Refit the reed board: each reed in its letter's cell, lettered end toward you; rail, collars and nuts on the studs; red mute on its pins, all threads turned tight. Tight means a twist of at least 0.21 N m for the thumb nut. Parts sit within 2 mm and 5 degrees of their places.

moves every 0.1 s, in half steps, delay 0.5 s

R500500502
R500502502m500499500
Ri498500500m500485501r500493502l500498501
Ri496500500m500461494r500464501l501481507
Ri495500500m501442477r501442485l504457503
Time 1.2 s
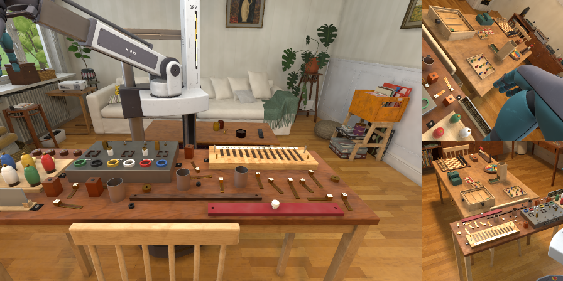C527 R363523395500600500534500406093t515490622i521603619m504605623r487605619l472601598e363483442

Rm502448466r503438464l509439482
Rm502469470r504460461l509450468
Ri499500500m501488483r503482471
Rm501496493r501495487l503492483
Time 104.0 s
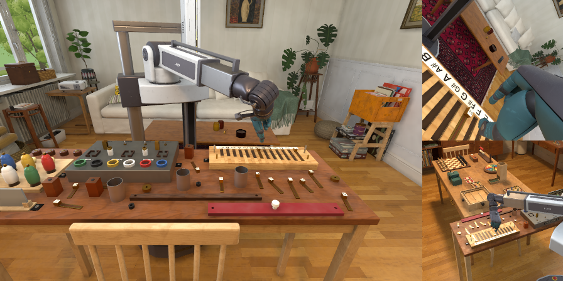C527 R550587433529596506497495600012t515526622i515569623m506536587r491531579l482533571e522535425

B505557501
B505557500
B505554500
B504547501
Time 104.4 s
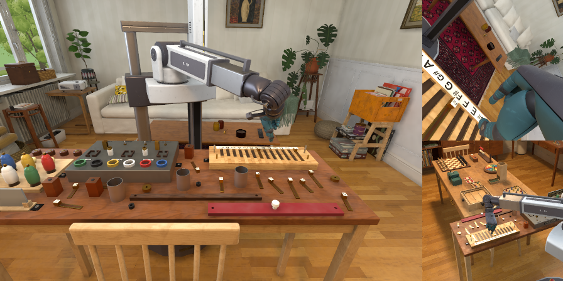C527 R562587436529596506497495600012t515526622i515569623m506536587r491531579l482533571e532535428

B503536501
B502523500
B501510500
hold
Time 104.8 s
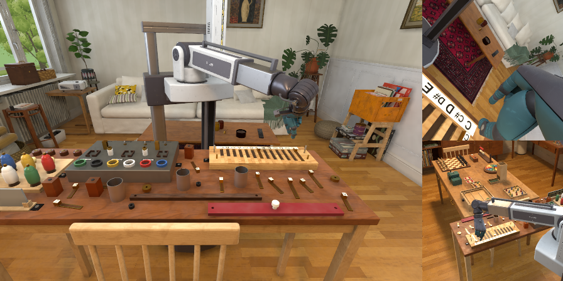C527 R586587443528596506497495600012t515526622i515569623m506536587r491531579l482533571e555535435

hold
hold
hold
R488480497500504500500
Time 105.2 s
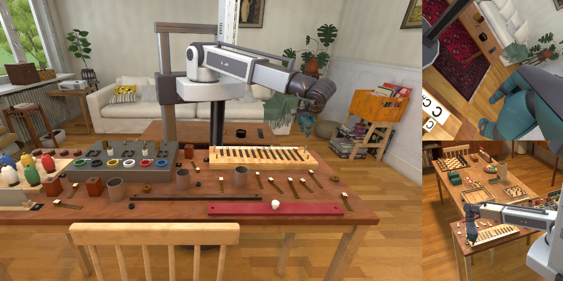C527 R600587447528596506496495600012t515526622i515569623m506536587r491531579l482533571e571534439

R469462491500508502500t500501500i500498500
R436470478500520504500
R404488468499530508500
R389498460501536508500
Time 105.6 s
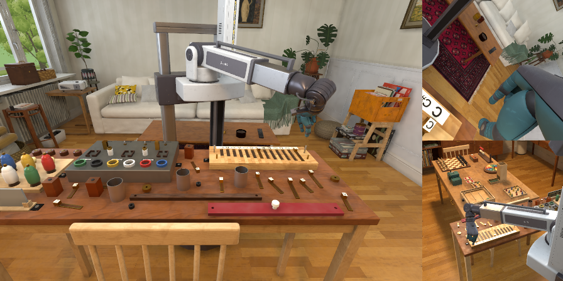C527 R599587447529596506496495600012t515526622i515569623m506536587r491531579l482533571e571534439

R383500458501536508500
R383500458501536510500
R383500458501538510500
R383500458503538510500
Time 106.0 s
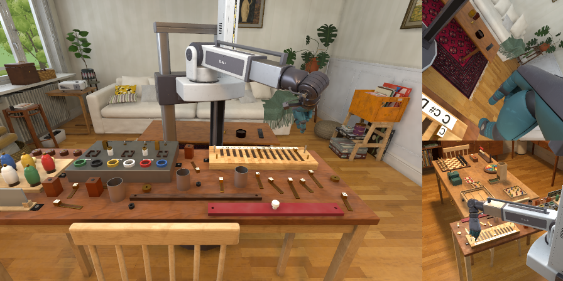C527 R590581443527596503507495600011t515527622i515568623m506536587r491531579l482533571e564530438

R383502458503538510500
R381502456503538510500
R381500456505536508500
R381500456505536508500
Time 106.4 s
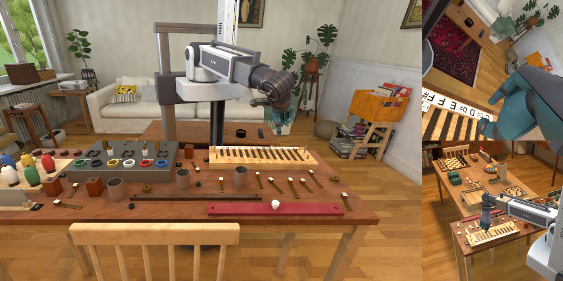C527 R566581434521598497534495594010t515527622i515567623m506536587r491531579l482533571e539529435

R381502456505538508500
R383502456505536508500
R383502456505536508500
R381506456505538508500
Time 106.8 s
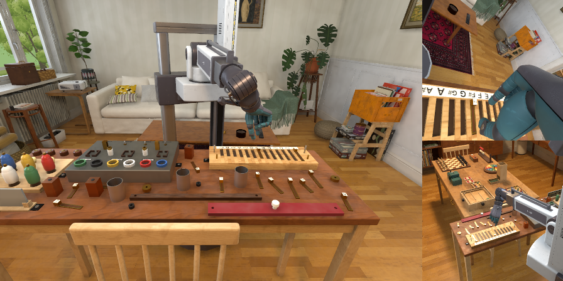C527 R541581424514599496559495580010t515527622i515567623m506536587r491531579l482533571e515529431

R385514456507536507500
R405542464506530504500
R430570472504522504500
R459572485502512504500
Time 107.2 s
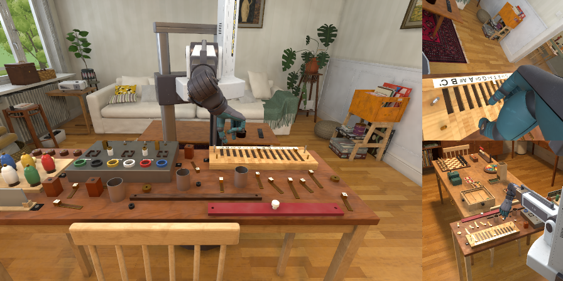C527 R516581414508600497579495561010t515527622i515567623m506536587r491531579l482533571e492529426

R484556495
R496532502
hold
hold
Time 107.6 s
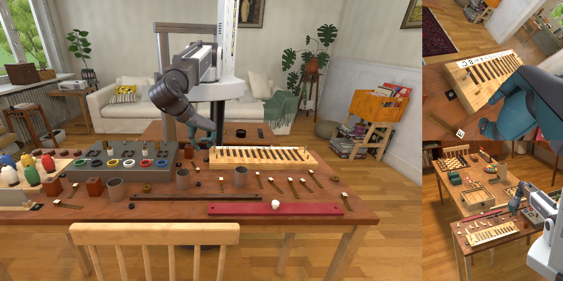C527 R494587406504600501592496540010t515527622i515567623m506536587r491531579l482533571e471532420

hold
R500520500
R500540500
R500544500
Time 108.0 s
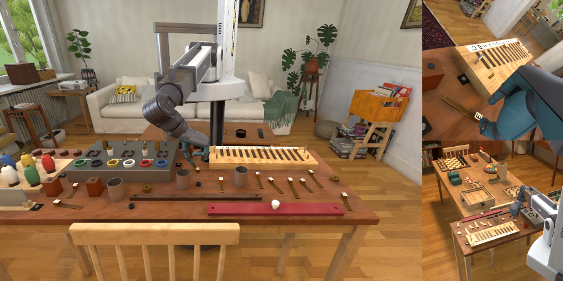C527 R491597404503600501593497537010t515527622i515567623m506536587r491531579l482533571e467542418

R500536502
R500522502
hold
R500500502
Rt500501500i500497500
